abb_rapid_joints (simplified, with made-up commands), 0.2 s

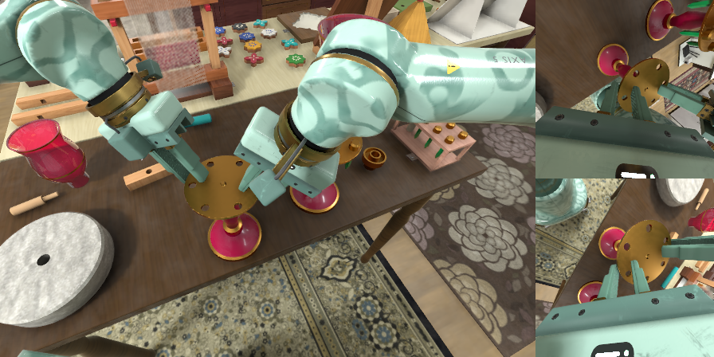R joints 102 21 -86 121 -119 81 -92, 387 51 193, 6 44 -90, 16 88 44, 23. L joints 109 60 -95 126 -93 80 31, 402 153 193, -7 -44 -90, -14 -88 45, 24. Torso joints 255. Base. Camera 175 9 505, 59 7 -80, 12 -99 0
T_ROB_R: MoveAbsJ [101.8,21.2,-86.1,120.6,-119.0,81.1,-92.1], v10, fine, tool0;
T_ROB_R: g_MoveTo 23.3;
T_ROB_L: MoveAbsJ [109.1,59.6,-94.7,125.8,-93.1,79.7,31.3], v10, fine, tool0;
T_ROB_L: g_MoveTo 24.1;
Set_torso [254.7];
Set_base [0.0,0.0,0.0];

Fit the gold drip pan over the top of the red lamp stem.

T_ROB_R: MoveAbsJ [100.4,21.1,-86.6,120.7,-120.6,79.3,-91.4], v40, fine, tool0;
T_ROB_R: g_MoveTo 21.2;
T_ROB_L: MoveAbsJ [107.6,59.5,-94.8,126.2,-93.3,77.5,32.0], v40, fine, tool0;
T_ROB_L: g_MoveTo 22.1;
